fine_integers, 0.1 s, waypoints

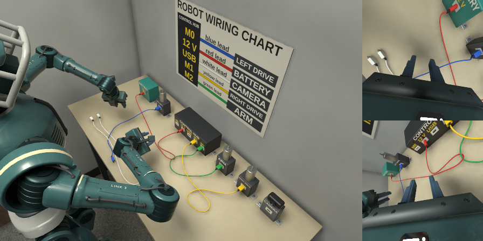R 454 -19 123, 70 40 -59, -1 -82 -57, 34. L 469 292 99, 29 29 -91, 70 -72 0, 34. Base. Camera 130 -699 954, 43 57 -70, 80 -60 0
45407,-1869,12262,-23771,3165,-9704,3383,46924,29219,9947,-27116,-11014,-5742,3387,0,0,0

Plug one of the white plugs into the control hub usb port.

45344,-1895,12087,-23829,3152,-9712,3383,38930,35228,9947,-24236,-18279,-1817,3387,1,29,-2
